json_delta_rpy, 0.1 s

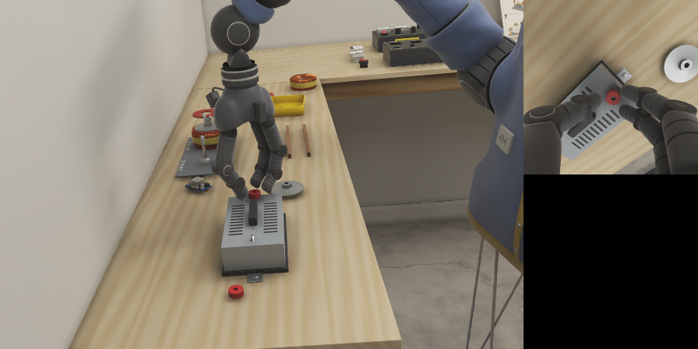R 662 2 84, 0 0 -100, -84 -54 0, 24, tips 0 -24 177, 15 22 178, -15 23 178. Camera 755 906 494, -11 -91 -40, -98 16 -9

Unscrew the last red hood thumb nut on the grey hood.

{"arm": {"position": {"x": 0.5, "y": -0.9, "z": -0.5}, "rotation": {"roll": 0.0, "pitch": 0.3, "yaw": -10.8}}}
